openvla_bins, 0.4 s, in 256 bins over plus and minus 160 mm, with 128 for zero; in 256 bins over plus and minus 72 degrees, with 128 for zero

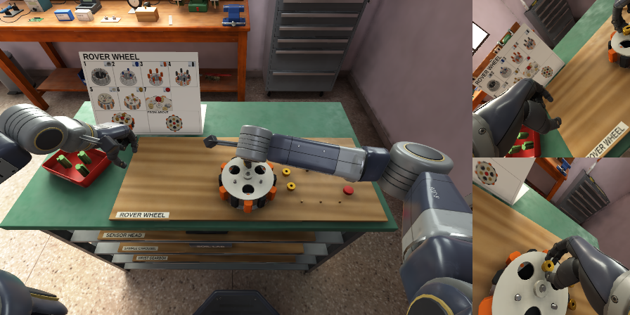R 37 10 681, 0 62 79, 14 -78 61, 17, tips 10 30 124, 25 62 125, 5 62 124, -10 43 56, -22 42 51. L -294 -3 592, 0 61 79, -26 76 -59, 23, tips 15 -20 125, 15 -73 126, 7 -44 74, -10 -40 66, -21 -39 60. Base. Head 0 52. Camera 639, 0 -61 -79

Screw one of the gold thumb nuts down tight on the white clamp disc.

128 128 128 128 124 123 73 126 118 129 129 135 129 128 134 129 128 128 129 128 128 128 128 128 128 128 128 128 62 128 128 128 128 128 128 128 128 128 128 128 128 128 128 128 128 128 128 128 128
